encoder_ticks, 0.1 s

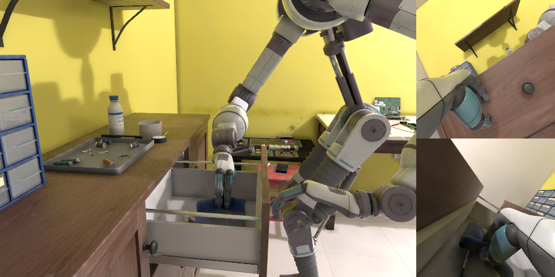R joints 56 16 -92 97 39 -22 -6, 330 319 66, -2 40 -92, 1 92 40, 4, tips 20 39 154, 30 62 155, 6 64 154. L joints -46 19 21 105 8 42 21, 153 477 111, 71 0 -70, -70 1 -71, 35, tips 21 -30 153, 30 -86 155, 6 -86 154. Torso joints 481. Camera 233 1221 520, 16 -95 -26, -99 -16 -1
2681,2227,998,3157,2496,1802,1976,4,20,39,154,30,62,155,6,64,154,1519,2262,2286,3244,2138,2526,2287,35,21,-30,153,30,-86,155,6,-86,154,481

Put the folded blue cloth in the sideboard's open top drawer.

2680,2217,1001,3148,2487,1760,1985,0,23,60,148,29,53,151,7,59,152,1519,2262,2286,3244,2138,2526,2287,35,21,-30,153,30,-86,155,6,-85,154,481
